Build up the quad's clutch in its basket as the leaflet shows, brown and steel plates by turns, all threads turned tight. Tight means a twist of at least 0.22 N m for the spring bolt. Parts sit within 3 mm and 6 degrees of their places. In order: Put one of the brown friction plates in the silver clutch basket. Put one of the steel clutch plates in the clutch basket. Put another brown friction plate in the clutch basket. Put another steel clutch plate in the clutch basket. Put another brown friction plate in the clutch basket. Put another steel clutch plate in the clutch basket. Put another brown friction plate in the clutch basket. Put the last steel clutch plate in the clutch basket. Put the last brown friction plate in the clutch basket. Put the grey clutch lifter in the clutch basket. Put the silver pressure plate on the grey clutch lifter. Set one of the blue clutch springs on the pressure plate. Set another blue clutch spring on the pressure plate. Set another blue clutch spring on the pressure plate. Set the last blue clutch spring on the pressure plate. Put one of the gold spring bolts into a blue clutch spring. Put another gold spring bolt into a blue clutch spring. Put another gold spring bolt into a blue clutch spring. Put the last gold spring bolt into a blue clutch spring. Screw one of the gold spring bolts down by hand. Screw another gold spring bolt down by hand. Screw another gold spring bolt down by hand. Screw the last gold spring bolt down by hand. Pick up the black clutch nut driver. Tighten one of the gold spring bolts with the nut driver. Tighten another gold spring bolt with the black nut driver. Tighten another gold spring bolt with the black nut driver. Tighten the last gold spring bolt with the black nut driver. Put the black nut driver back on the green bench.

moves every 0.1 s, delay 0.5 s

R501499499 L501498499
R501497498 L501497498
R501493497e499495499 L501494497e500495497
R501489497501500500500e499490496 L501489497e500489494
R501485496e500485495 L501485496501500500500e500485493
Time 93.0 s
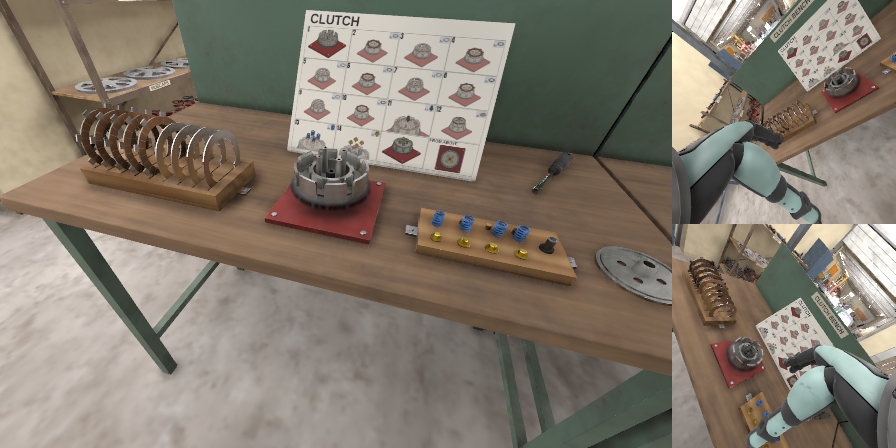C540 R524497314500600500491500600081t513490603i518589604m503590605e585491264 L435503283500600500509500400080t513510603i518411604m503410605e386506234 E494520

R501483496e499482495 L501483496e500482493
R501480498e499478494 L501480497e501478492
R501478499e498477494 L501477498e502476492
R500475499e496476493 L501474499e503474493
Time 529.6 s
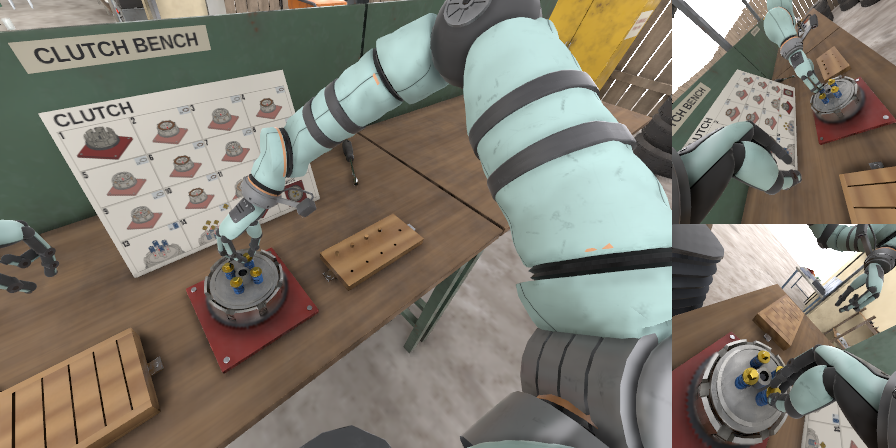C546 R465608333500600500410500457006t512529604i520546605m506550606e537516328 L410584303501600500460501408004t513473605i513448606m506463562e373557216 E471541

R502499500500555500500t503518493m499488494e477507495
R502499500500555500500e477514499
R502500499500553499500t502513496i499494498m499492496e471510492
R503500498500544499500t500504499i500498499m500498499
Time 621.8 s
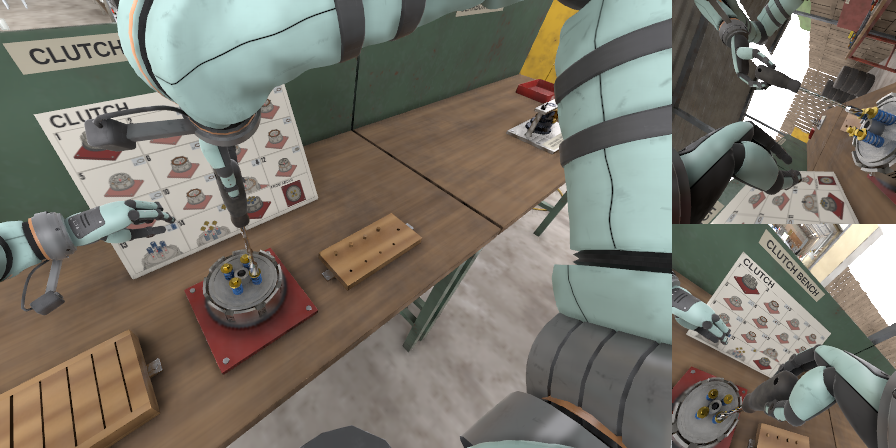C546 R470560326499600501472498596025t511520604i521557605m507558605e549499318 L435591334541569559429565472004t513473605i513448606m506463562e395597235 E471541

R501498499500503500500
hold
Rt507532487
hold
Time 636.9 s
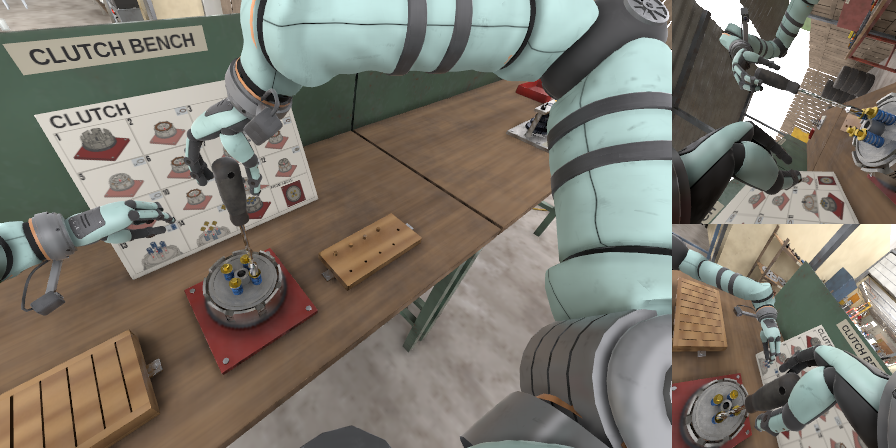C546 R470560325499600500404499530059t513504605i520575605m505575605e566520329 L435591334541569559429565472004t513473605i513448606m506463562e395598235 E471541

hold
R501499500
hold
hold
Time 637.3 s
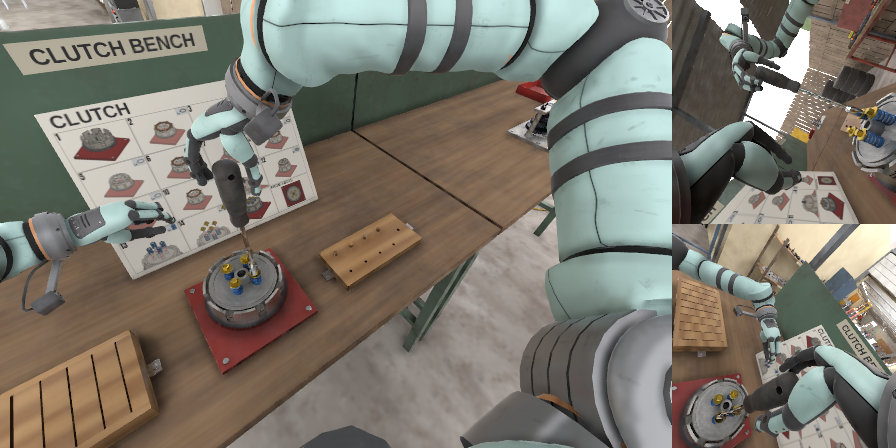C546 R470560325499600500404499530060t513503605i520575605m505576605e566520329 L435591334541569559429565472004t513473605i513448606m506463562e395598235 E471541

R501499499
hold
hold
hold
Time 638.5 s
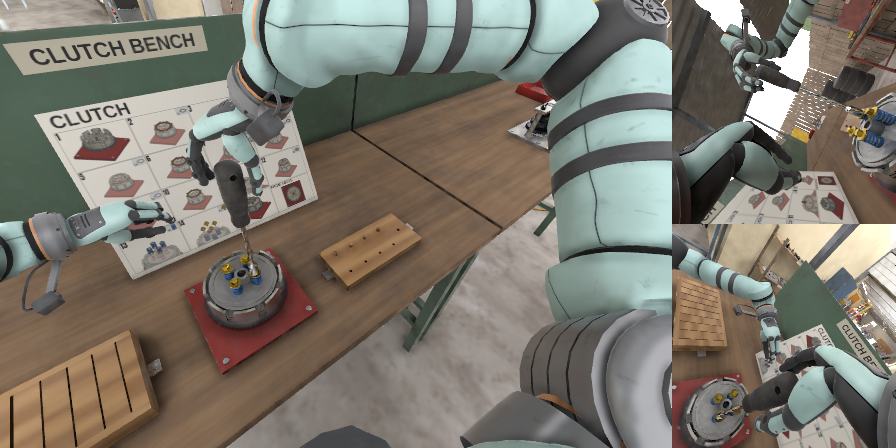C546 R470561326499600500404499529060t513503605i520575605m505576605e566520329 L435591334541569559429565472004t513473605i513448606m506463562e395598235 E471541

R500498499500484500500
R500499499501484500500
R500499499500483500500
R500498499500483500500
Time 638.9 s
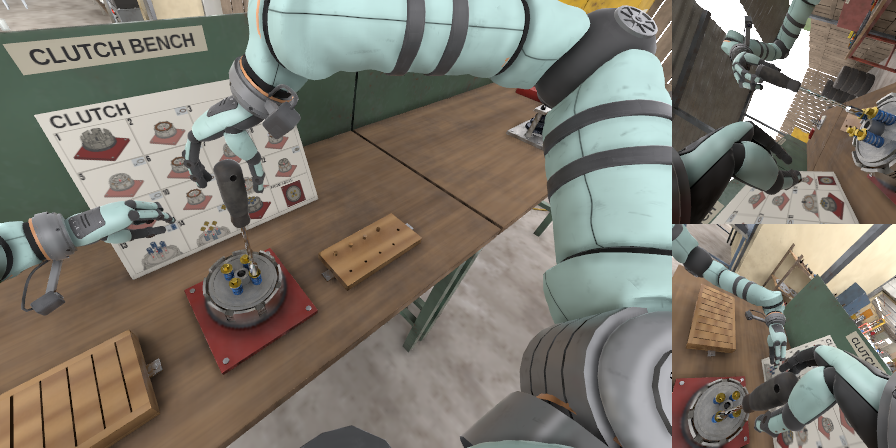C546 R470560326499600500401499513060t513503605i520575605m505576605e567522330 L435591334541569559429565472004t513473605i513448606m506463562e395598235 E471541

R501499499500484499500
R501499498500485499500
R500499498500486500500
R500499499501488500500
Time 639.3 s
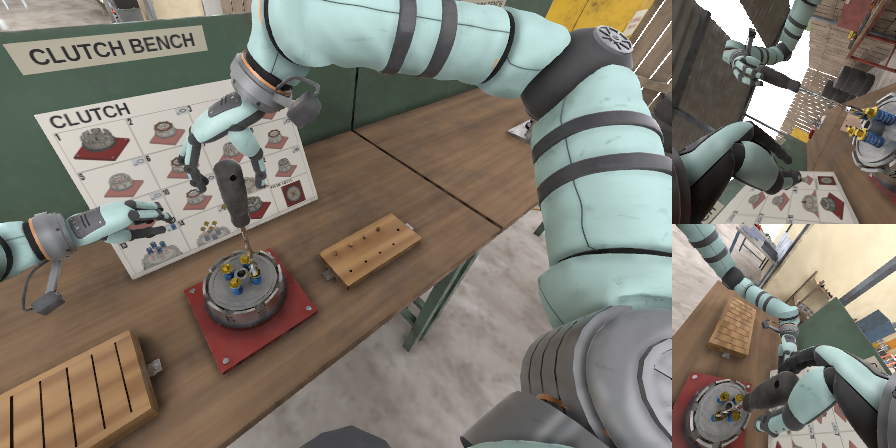C546 R470561326499600500401499488060t513503605i520575605m505576605e566527331 L435591334541569559429565472004t513473605i513448606m506463562e395598235 E471541

R501499499501492500500
R501498499500496500500
hold
hold
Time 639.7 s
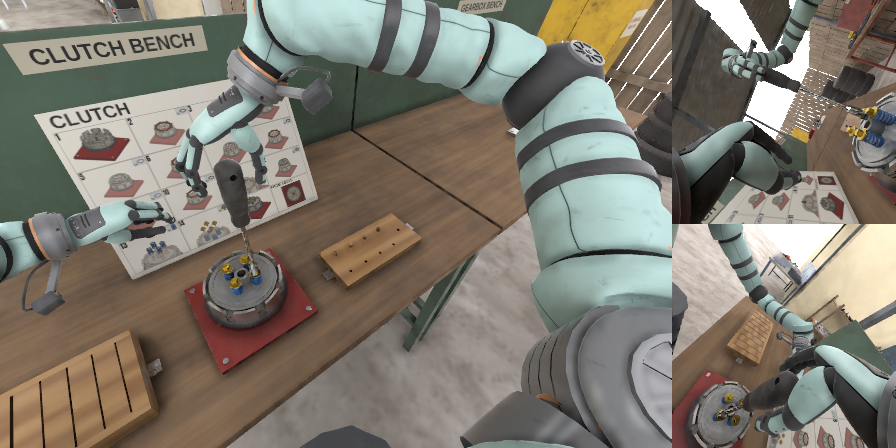C546 R470560326500600500407500464060t513503605i520575605m505576605e563530333 L435591334541569559429565472004t513473605i513448606m506463562e395598235 E471541

Rt500505500i500495500m500495500
hold
Rt500505500i500495500m500495500
Rt500505500i500495500m500495500
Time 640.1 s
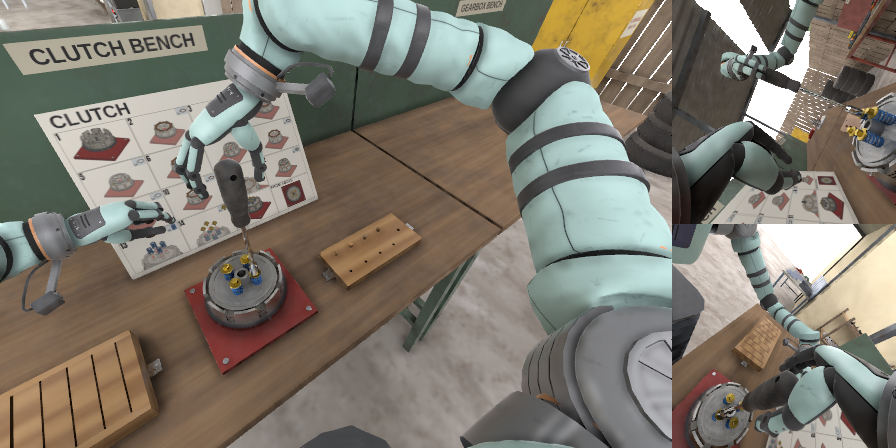C546 R470560326500600500411500454060t513503605i520575605m505576605e561532334 L435591334541569559429565472004t513473605i513448606m506463562e395598235 E471541

Rt500504500i500495500m500495500
Rt500504500i500495500m500495500
Rt500504500i500495500m500495500
Rt500504500i500495500m500495500
Rt500504500i500495500m500495500
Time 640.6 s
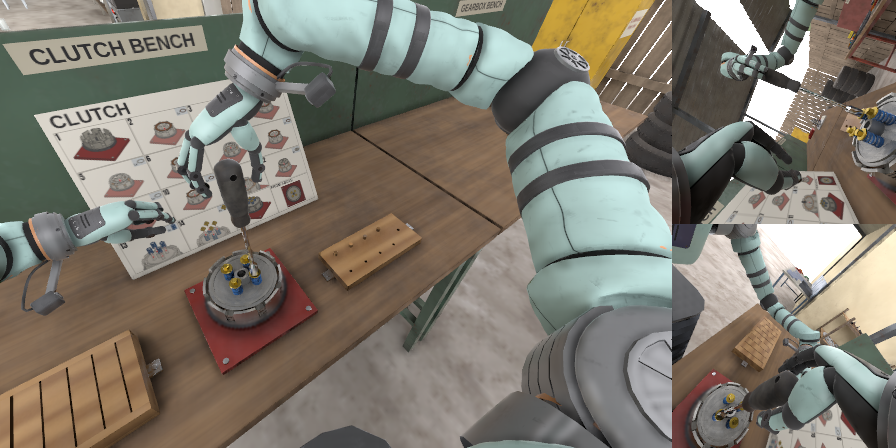C546 R470560326500600500411500454051t513507605i520571605m505571605e561532334 L435591334541569559429565472004t513473605i513448606m506463562e395598235 E471541

Rt500504500i500495500m500495500
Rt500504500i500495500m500495500
Rt500504500i500495500m500495500
Rt500502500i500495500m500495500
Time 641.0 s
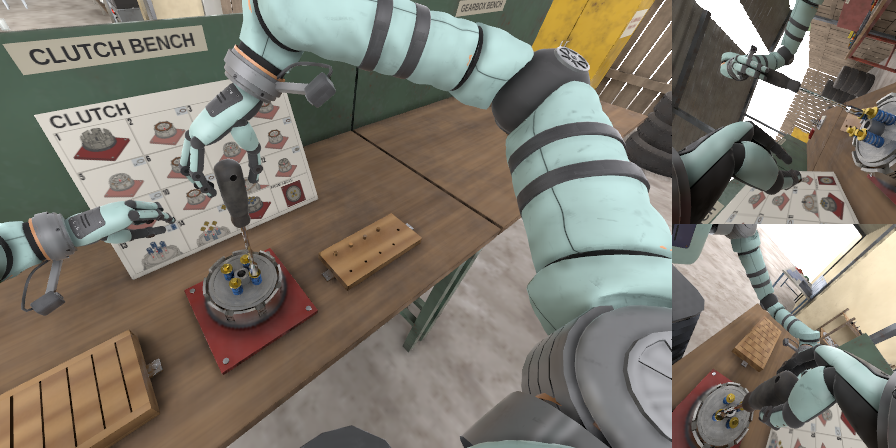C546 R470560326500600500411500454040t513512605i520565605m505565605e561532334 L435591334541569559429565472004t513473605i513448606m506463562e395598235 E471541

Rt500504499i500498499m500498499
Rt501518496i499493498m500493497
Rt503530490i498487496m500488495
Rt503534487i498484495m499486494
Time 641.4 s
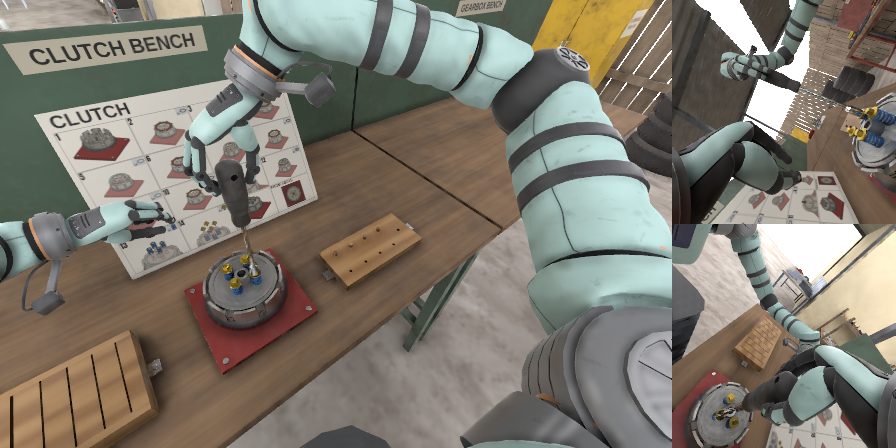C546 R470560326500600500411500454030t513516605i520559605m505559605e561532334 L435591334541569559429565472004t513473605i513448606m506463562e395598235 E471541

Rt503532488m499485494
Rt503532487i498482494m499484493
hold
hold
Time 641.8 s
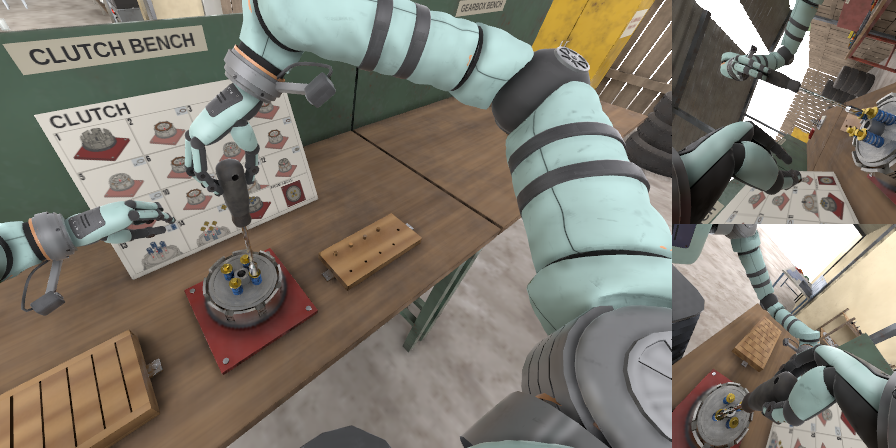C546 R470560326500600500411500454026t513518604i520557605m505557605e561532334 L435591334541569559429565472004t513473605i513448606m506463562e395598235 E471541

R500499499500504500500
R500499499500509500500
R501499498500512500500
R501500498500514500500
R501500499500515500500
R501500499500515500500
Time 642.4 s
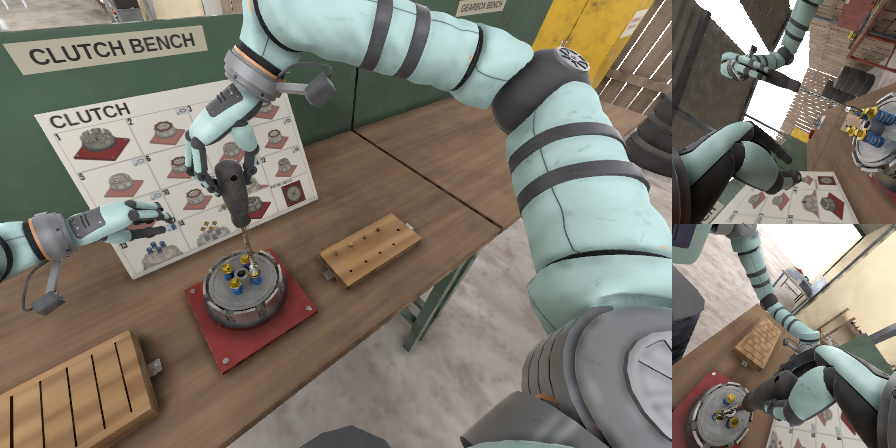C546 R470561326500600500411500455024t513520604i521557605m504556605e561532334 L435591334541569559429565472004t513473605i513448606m506463562e395598235 E471541

R501501500500513500500t508532487
R500501499500510500500
R500501499500506500500t512532487m500483493e500494498
R501501500
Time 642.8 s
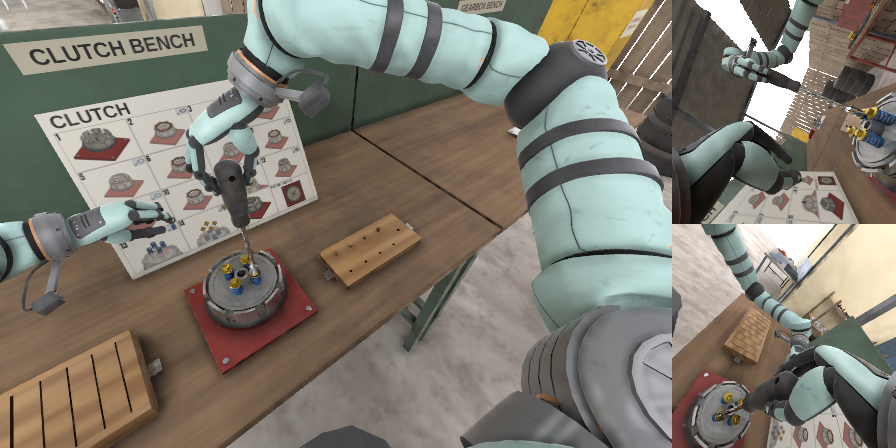C546 R470561326500600500404500473024t510520604i521556605m504557605e563530333 L435591334541569559429565472004t513473605i513448606m506463562e395598235 E471541

Rt514533487i496484494
hold
hold
R501501499501503500500t515533486
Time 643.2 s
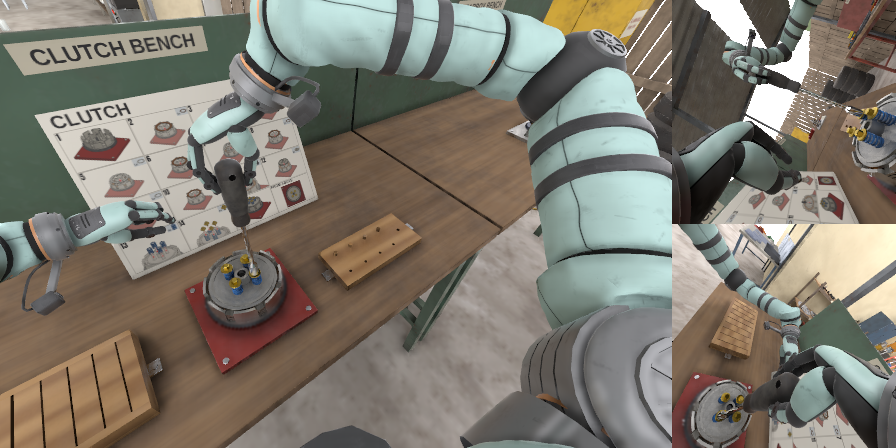C546 R470561326500600500401499490024t506520604i521555605m505557605e565528332 L435591334541569559429565473004t513473605i513448606m506463562e395598235 E471541

R501501499500506500500
R501501500500508499500t516533486
R501501500500509499500
R501501499500508500500t518534486m498482492
R501501500500507500500
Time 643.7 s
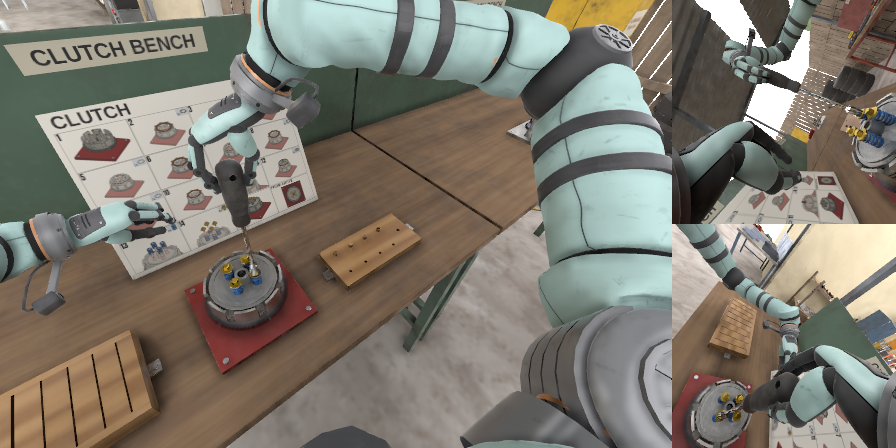C546 R470561326499600500400499491024t507520604i520555605m506557605e566526332 L435591334541569559429565472004t513473605i513448606m506463562e395598235 E471541

Rt520534485
hold
Rt522535485
hold
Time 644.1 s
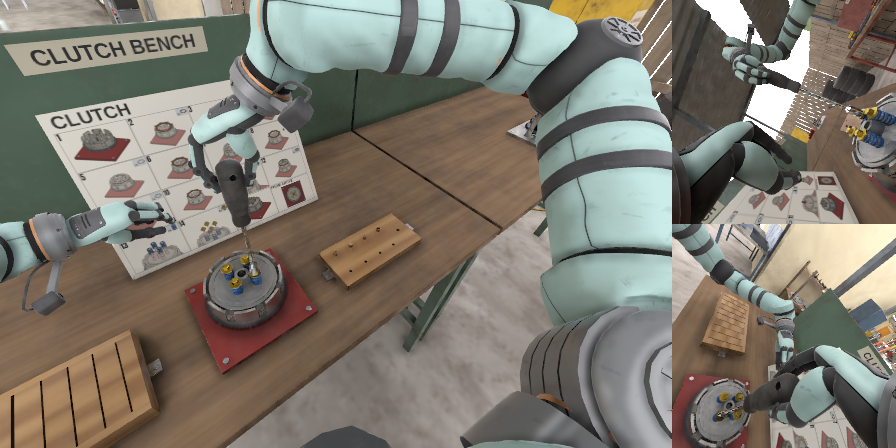C545 R470561326500600500400500501024t505520604i520555605m507557605e566525331 L435591334541569559429565472004t513473605i513448606m506463562e395598235 E471541

hold
Rt513518496i498492498m498490497
Rt499500500i500499500m500499500
Rt500499500i500501500m500501500
Rt501499500i500502500m501502500
Rt502499500i500503500m500502500
Rt502498500i500503500m500503500
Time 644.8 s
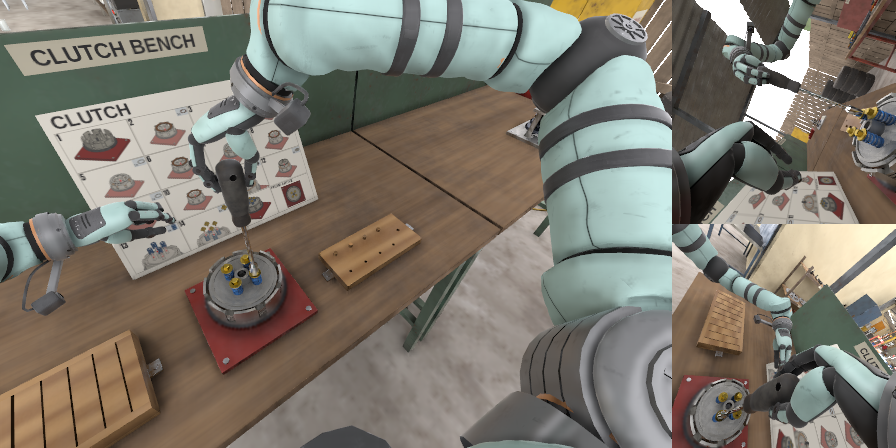C545 R470561326500600500400500505024t505519604i520555605m507557605e566524331 L435591334541569559429565472004t513473605i513448606m506463562e395598235 E471541

Rt505492500i499509500m500508500
Rt507492501i499512500m499509500
Rt506495501i499509500m499505500
Rt504499501i500503500
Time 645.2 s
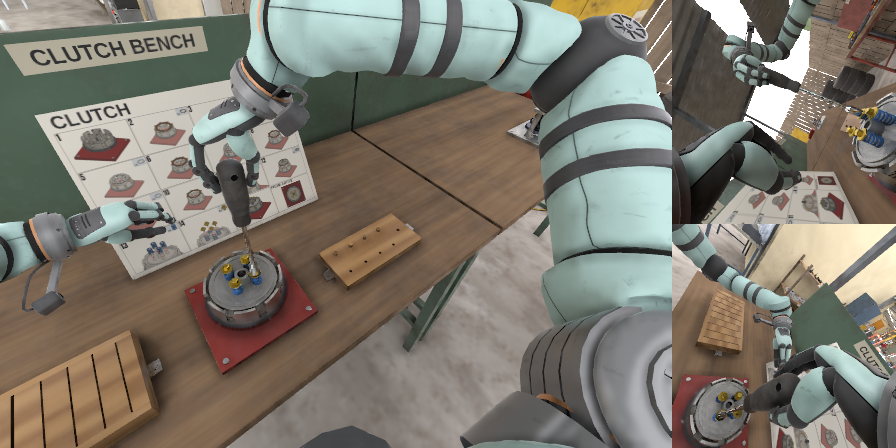C546 R470561326500600500400500506028t503517603i521557605m507560605e567524330 L435591334541569559429565472004t513473605i513448606m506463562e395598235 E471541

hold
Rt502501500i500499500
R500498499500499500500
R500498498500496500500
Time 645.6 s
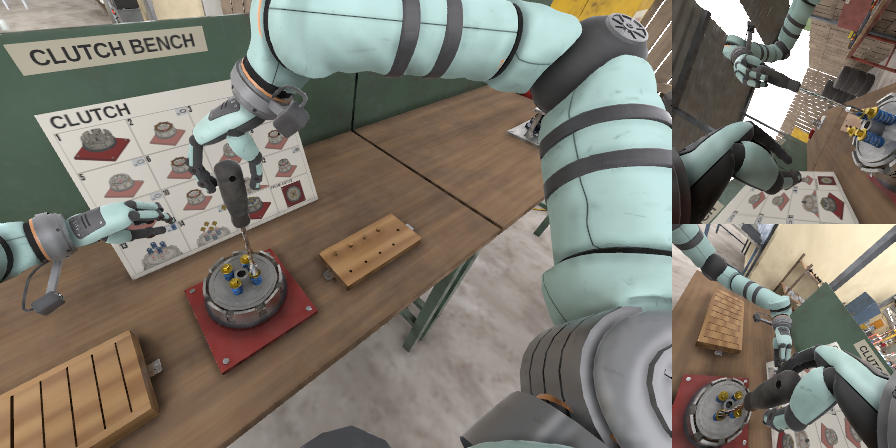C546 R470562326500600500400500506044t509511604i520567605m506567605e567524330 L435591334541569559429565472004t513473605i513448606m506463562e395598235 E471541

R500498498500492500500
R501498499501488500500
R501498499501486500500
R500498499500486500500
R500497499500488500500
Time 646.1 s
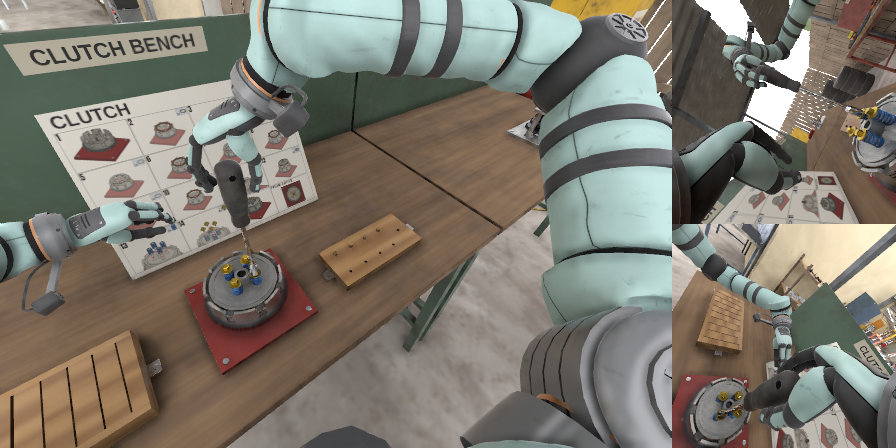C546 R470561326500600500400500506044t512511605i520568605m506568605e566524330 L435591334541569559429565472004t513473605i513448606m506463562e395598235 E471541

R501498499500490500500
R501498499500494500500t500505500i500495500m500495500
hold
Ri500495500m500495500
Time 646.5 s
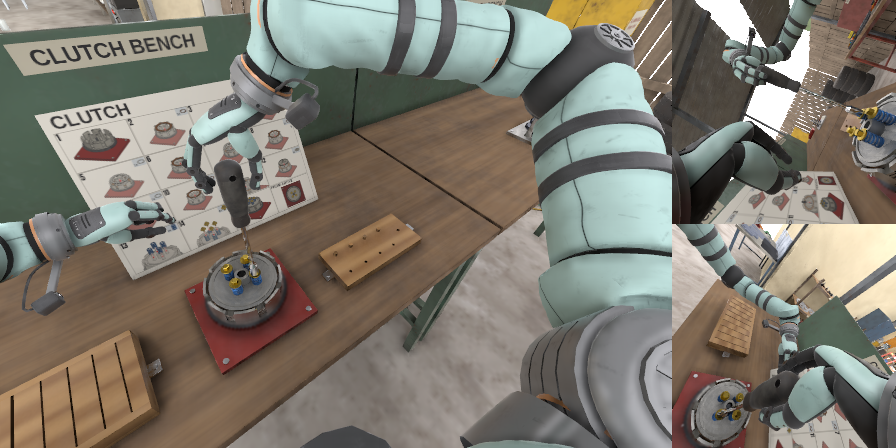C546 R470561326500600501401500489044t513511605i520568605m506568605e566527331 L435591334541569559429565472004t513473605i513448606m506463562e395598235 E471541

R500499499500500500500t500504500i500495500m500495500
Rt500504500i500495500m500495500
Rt500504500i500495500m500494500
Rt500501500i500495500m500494500
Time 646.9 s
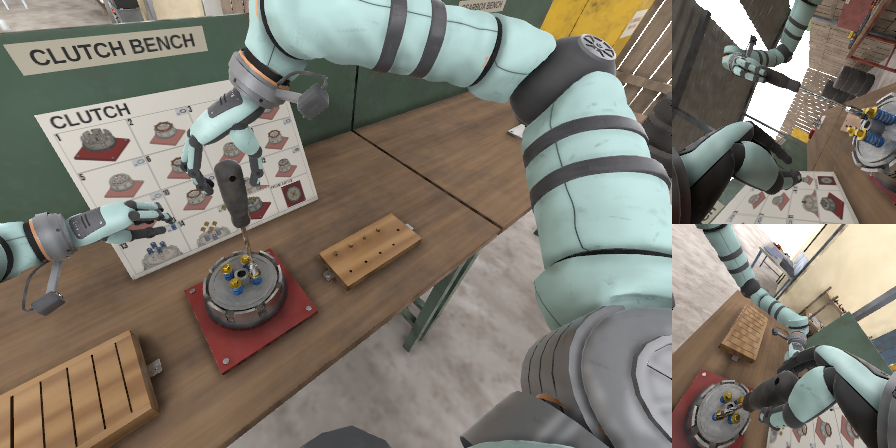C546 R470561326500600500403500474043t513511605i520567605m506567605e564529332 L435591334541569559429565472004t513473605i513448606m506463562e395598235 E471541

Ri500499500m500499500
Rt501514497i499495499m499494498
Rt502528492i498490497m499489495
Rt503535487i498485495m499485493
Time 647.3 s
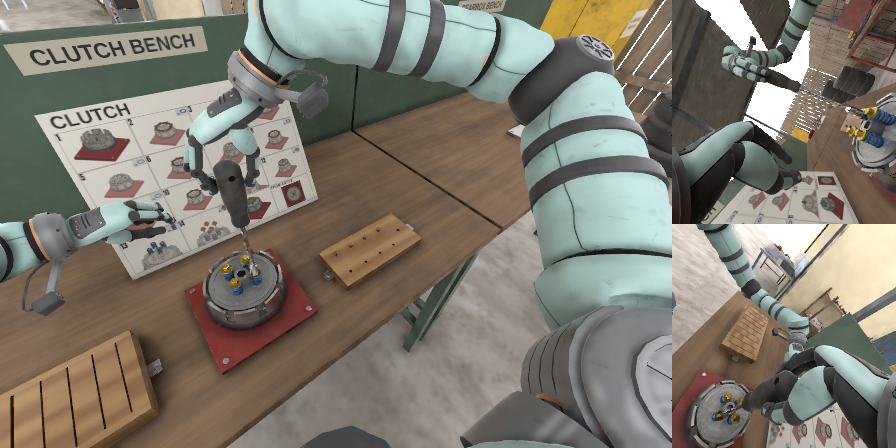C546 R470561326500600500403500474031t513517605i520560605m506560606e564529333 L435591334541569559429565472004t513473605i513448606m506463562e395598235 E471541

Rt504532487
R501497498t504533486i498482494m499483492
R501494498
R500491498t504532487
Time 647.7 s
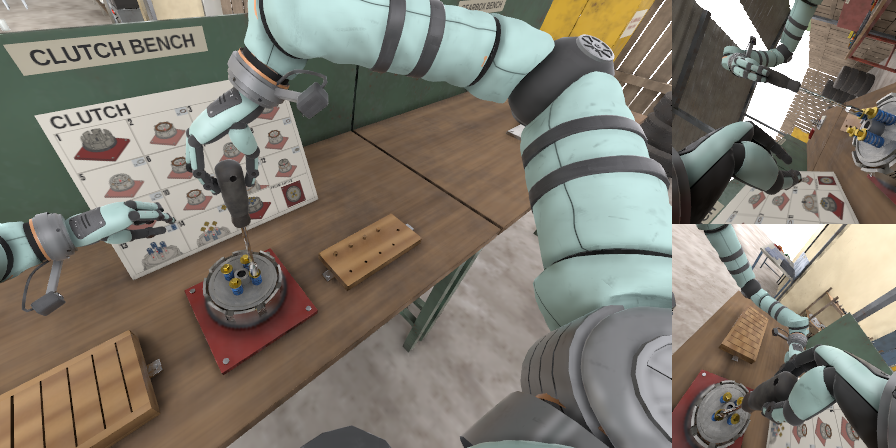C546 R470561326500600500403500474027t513518605i520558605m505558606e564529332 L435591334541569559429565472004t513473605i513448606m506463562e395598235 E471541

R499488498
R496489495500499500500
R492492491500498500500
R488494489500498500500
R484496487500497500500
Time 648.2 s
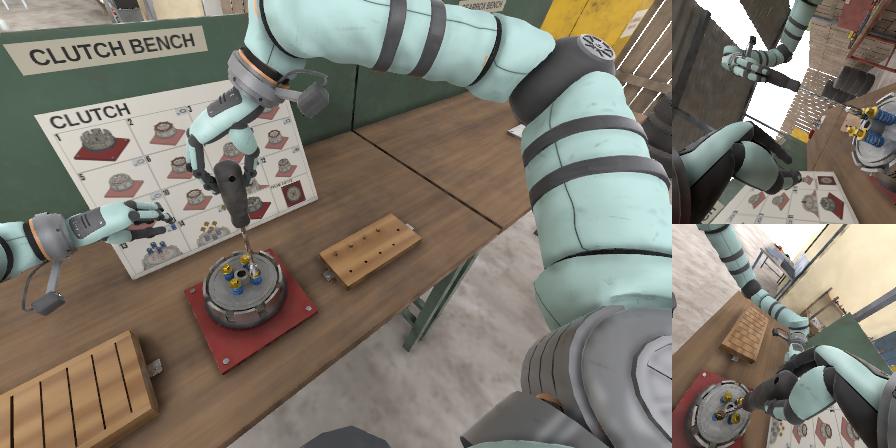C546 R470560326500600500403500474025t512520604i520558605m505557605e564529332 L435591334541569559429565472004t513473605i513448606m506463562e395598235 E471541

R486499489500497500500
R494501494
hold
R502500499
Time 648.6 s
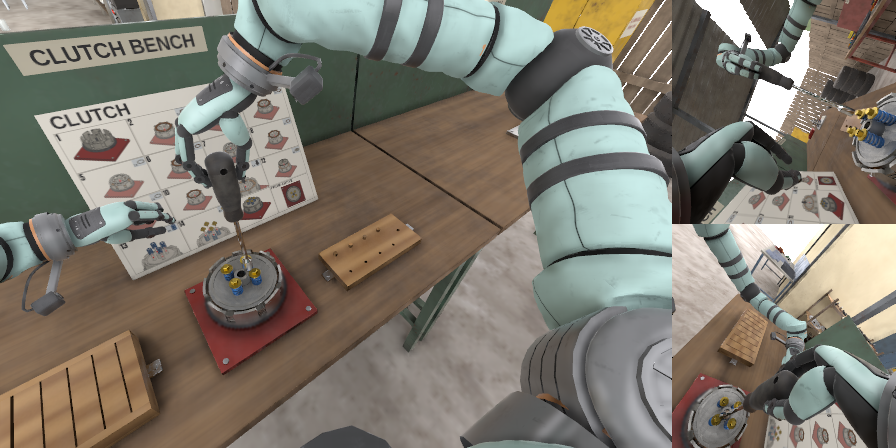C546 R468557324500600500404500472025t512520604i520558605m504557605e561527332 L435591334541569559429565472004t513473605i513448606m506463562e395598235 E471541

hold
hold
hold
hold
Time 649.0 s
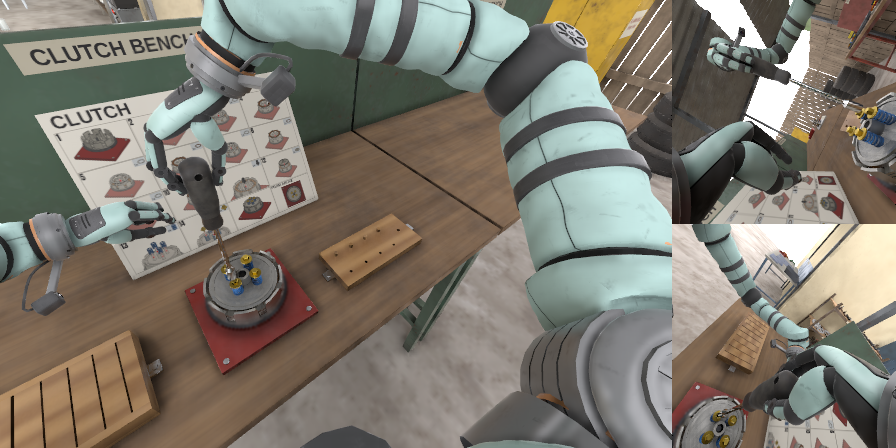C546 R463557320500600500405500469025t512520604i520558605m504557605e556527333 L435591334541569559430565472004t513473605i513448606m506463562e395598235 E471541

hold
hold
hold
hold
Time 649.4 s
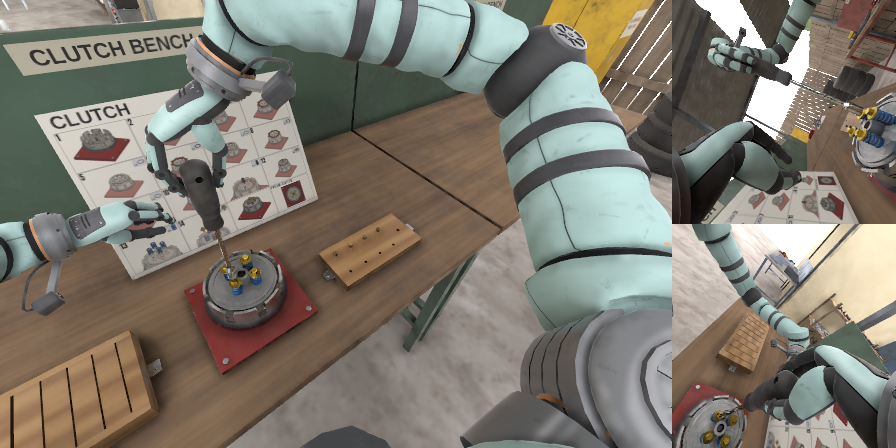C546 R463557320500600500405500469025t512520604i520558605m504557605e556527333 L435591334541569559429565472004t513473605i513448606m506463562e395598235 E471541

R500500499499500499500
R499501500498500499500
R499502500499500499500
R500502499499500499500
R501501499
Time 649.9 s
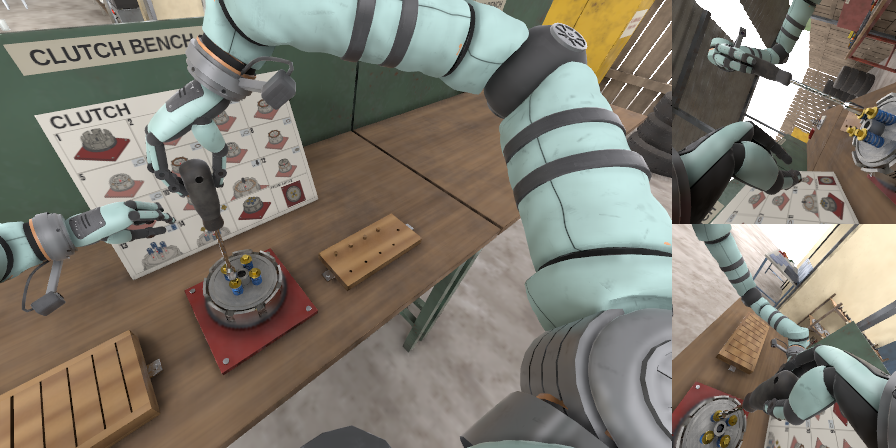C546 R463557320500600500405500469025t512520604i520558605m504557605e556527333 L435591334541569559429565472004t513473605i513448606m506463562e395598235 E471541

R501501499
R501500498500503500500
R501500498500506500500
R500500499500510500500
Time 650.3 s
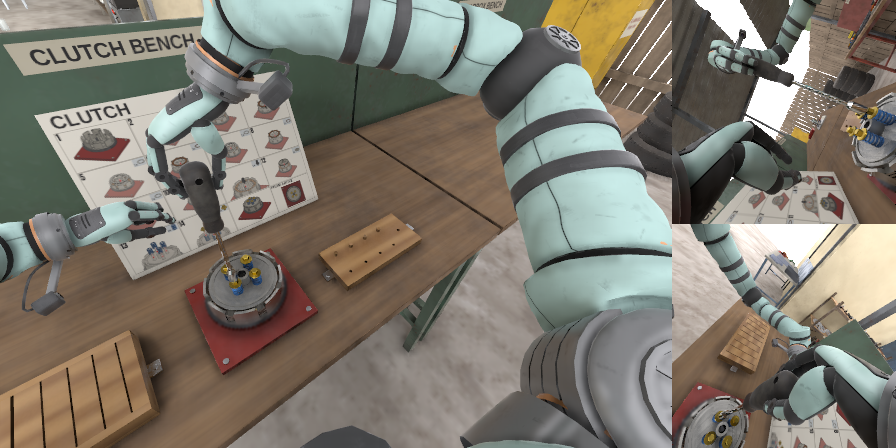C546 R462558321502600498405501469025t512520604i520558605m504557605e555527333 L435591334541569559429565472004t513473605i513448606m506463562e395598235 E471541

R500500500500512500500
R501500500500513500500
R501499499500513500500
R501500499500513500500m500484494
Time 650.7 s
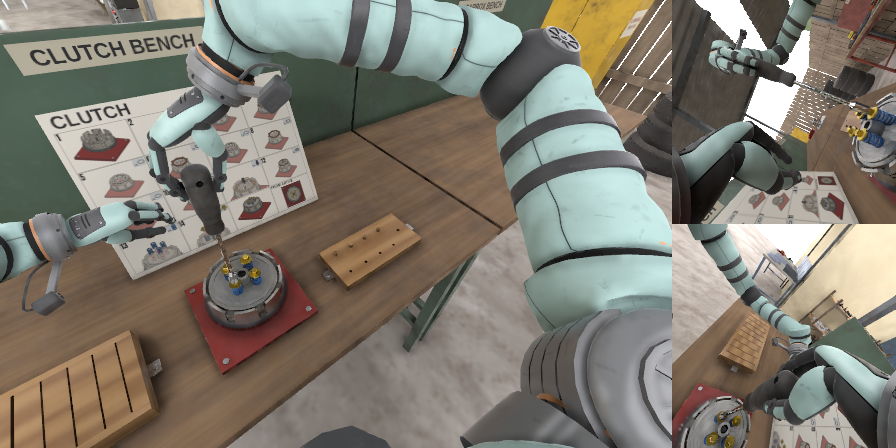C546 R462559320502600497404501472025t512520604i520558605m504557605e555528333 L435591334541569559429565472004t513473605i513448606m506463562e395598235 E471541

R501500499501513500500e503490496
R501499499500511500500
R501499499500508501500
R501499500500505501500
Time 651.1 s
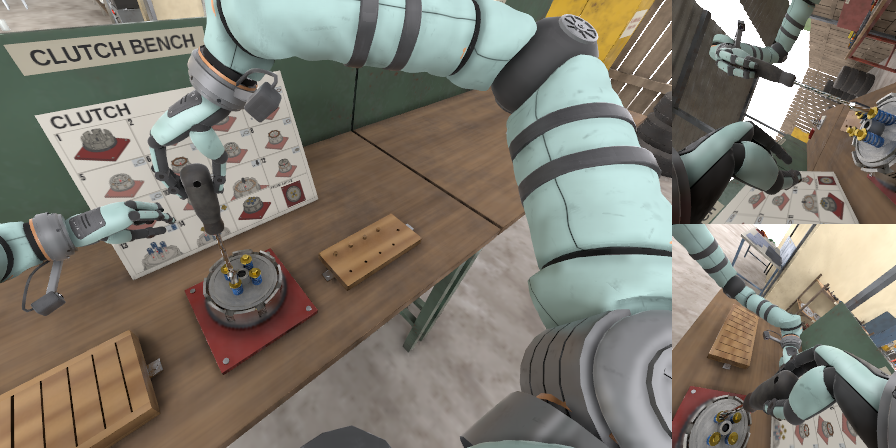C546 R462559321501600497401501490025t512520604i520558605m504557605e557525332 L435591334541569559429565472004t513473605i513448606m506463562e395598235 E471541

hold
hold
hold
R500501498
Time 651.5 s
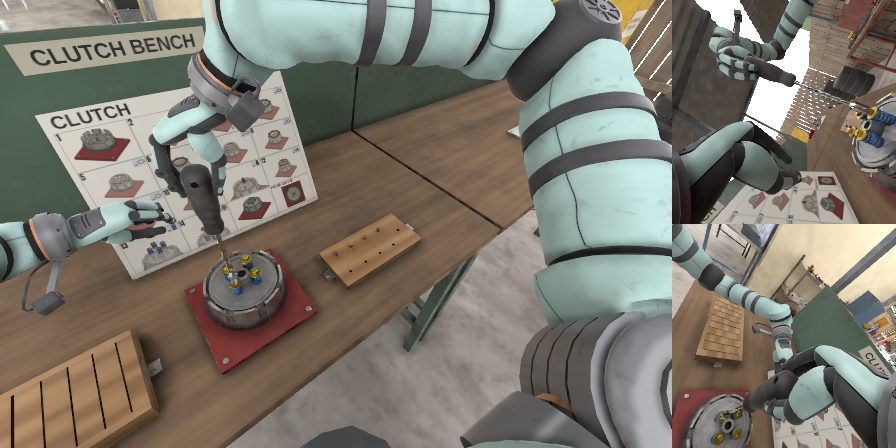C546 R462559321501600497400501508025t512520604i520558605m505557605e558521331 L435591334541569559429565473004t513473605i513448606m506463562e395598235 E471541

R500503498
R501503499500504499500
R501503500500508499500
R501503500500512500500
R501503500500514500500
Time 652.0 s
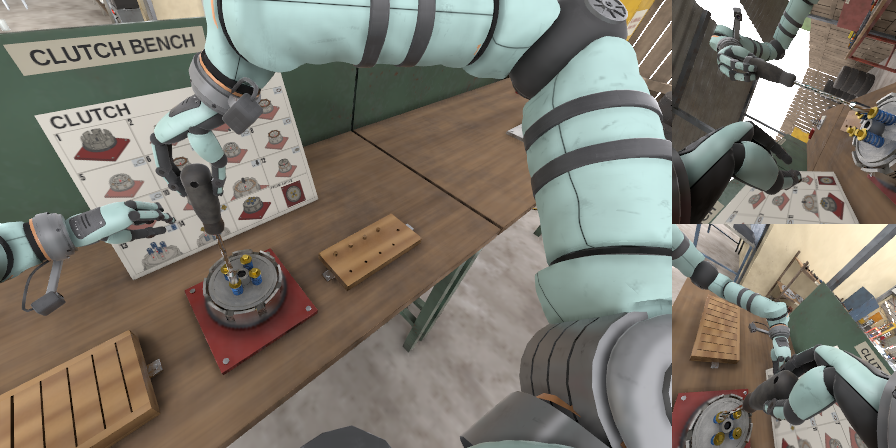C546 R463559321500600497401500511025t512520604i520558605m505557605e559520330 L435591334541569559429565472004t513473605i513448606m506463562e395598235 E471541

R501499499500515500500
R501497498500516500500
R501497497500516501500
R501497498501515500500
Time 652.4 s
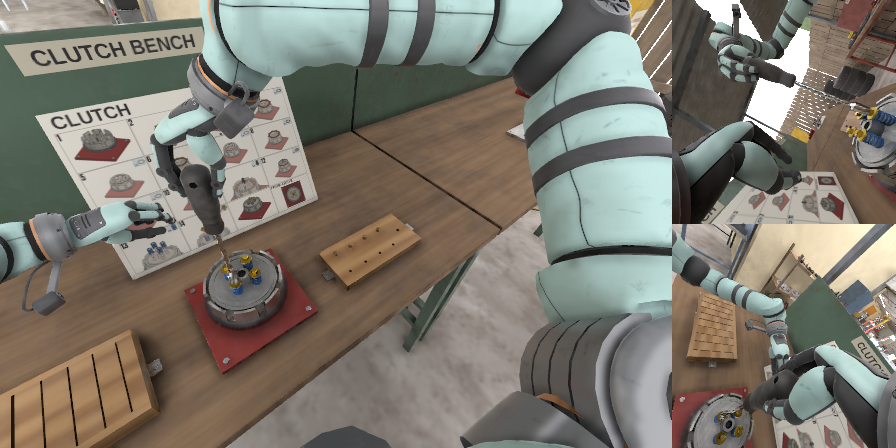C545 R462560321500600497402501519025t513520604i520558605m505557605e558519330 L435591334541569559429565473004t513473605i513448606m506463562e395598236 E471541

R501498499501513500500
R501498499500510500500
R501497499500506500500
Rt510533487i497483494m499482492
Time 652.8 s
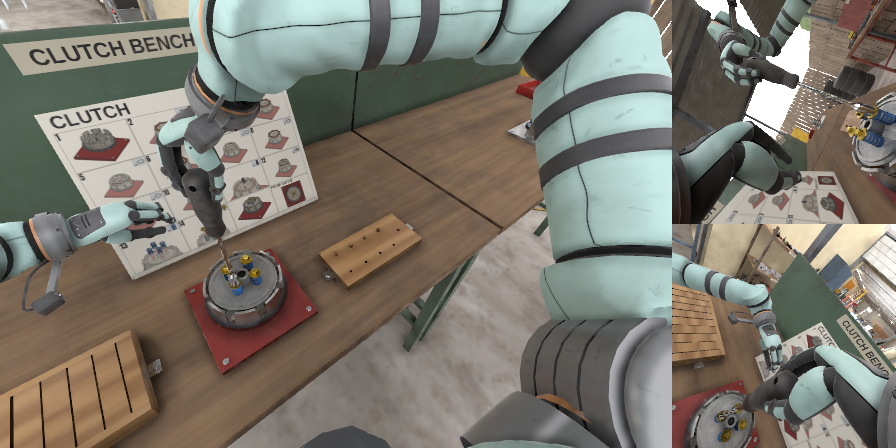C546 R463560321499600496409501541025t511520604i520557605m505558606e558515328 L435591334541569559429565472004t513473605i513448606m506463562e395598235 E471541

hold
Rt512533487
hold
hold
